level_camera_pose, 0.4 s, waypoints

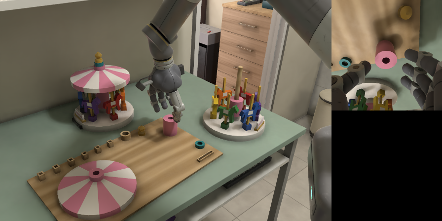R 19 533 930, 12 98 14, -48 -7 88, 61, tips 0 -43 176, 30 42 178, 0 41 178, -30 41 178. Base. Camera 635, 0 50 87, 100 -1 0
R505633482512598514452493588061t500500500i500500500m500500500r500500500 B500500500

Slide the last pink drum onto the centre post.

R505642482512598514452493588064t500498500i500501500m500501500r500501500
